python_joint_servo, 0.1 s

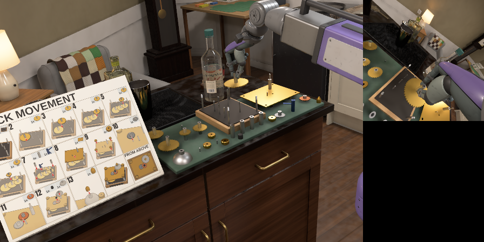R joints -22 102 92 1 -65 -2, 667 269 178, 0 0 -100, 91 40 1, 0, tips 15 41 122, 16 63 122, 7 33 72, -8 29 65, -17 31 57. Torso joints 710. Base. Camera -411 626 599, 88 -13 -45, -21 -97 -12
arm.servo_j([-0.382, 1.780, 0.092, 0.026, -1.127, -0.036])
arm.gripper.move(0.000)
arm.move_thumb(0.015, 0.041, 0.122)
arm.move_index(0.016, 0.063, 0.122)
arm.move_middle(0.007, 0.033, 0.072)
arm.move_ring(-0.008, 0.029, 0.065)
arm.move_little(-0.017, 0.031, 0.057)
torso.move(0.710)
base.move(0.000, 0.000, 0.000)

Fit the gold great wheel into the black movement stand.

arm.servo_j([-0.369, 1.735, 0.084, 0.028, -1.085, -0.050])
arm.move_thumb(0.016, 0.050, 0.118)
arm.move_index(0.017, 0.057, 0.121)
arm.move_middle(0.007, 0.032, 0.072)
arm.move_ring(-0.008, 0.030, 0.063)
arm.move_little(-0.016, 0.031, 0.058)
